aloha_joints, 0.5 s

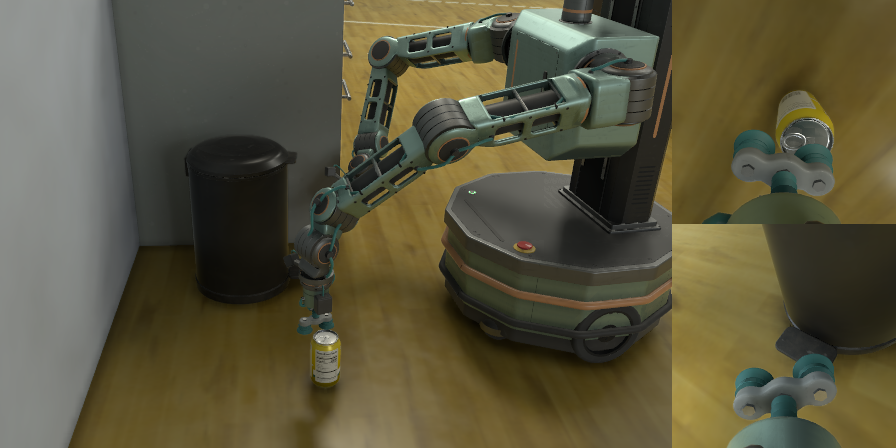R joints 73 47 47 98 -16 23 85, 543 -229 149, 64 40 -66, 53 -85 0, 40. L joints 86 4 25 49 30 -33 79, 648 214 145, 0 0 -100, -98 -20 0, 40. Torso joints 126. Camera 873 1409 982, -19 -88 -44, -98 21 2
[1.498, 0.067, 0.437, 0.853, 0.519, -0.568, 1.374, 1.00, 1.274, 0.817, 0.819, 1.708, -0.285, 0.393, 1.488, 1.00, 0.126]

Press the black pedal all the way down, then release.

[1.392, 0.033, 0.411, 0.706, 0.491, -0.606, 1.367, 0.00, 1.122, 0.584, 0.874, 1.319, -0.288, 0.290, 1.609, 1.00, 0.126]
